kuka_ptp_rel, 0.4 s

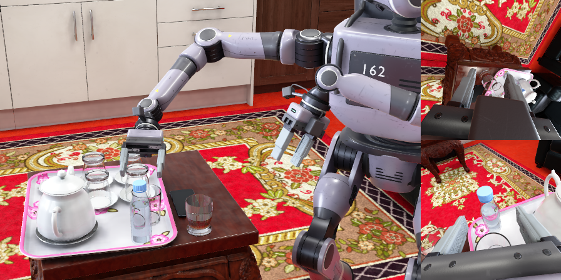R joints 79 84 -109 75 3 30 -103, 511 -538 168, 82 35 -46, 41 -91 2, 85. L joints 83 -10 -73 73 -119 83 -48, 472 -158 274, 34 -31 -89, 72 -53 46, 52. Torso joints 188. Camera 1750 272 908, -82 -40 -41, -44 90 1

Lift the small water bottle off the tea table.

R: PTP_REL {A1 -6.85, A2 -8.05, A3 2.67, A4 -5.91, A5 9.26, A6 -1.60, A7 -7.72}
L: PTP_REL {A1 4.28, A2 1.16, A3 -5.09, A4 -0.05, A5 5.87, A6 -3.94, A7 -40.78}
